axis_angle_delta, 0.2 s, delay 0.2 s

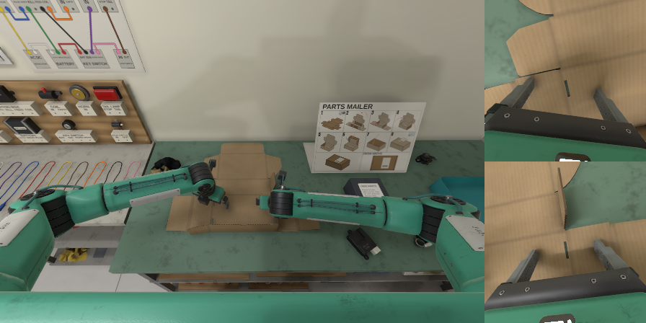R 526 -116 20, 51 0 -86, 0 -100 0, 100. L 530 115 16, 15 -6 -99, -37 -93 0, 107. Base. Head 0 50. Camera 127 -1 739, 64 0 -77, 0 -100 0

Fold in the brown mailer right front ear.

right position: -0.3 0.0 -1.7; rotation: -0.03 -1.00 -0.02 0.5
left position: -0.3 0.5 -2.2; rotation: 0.82 0.53 0.20 1.0; gripper: 10.7
base: 0.0 0.0 0.0
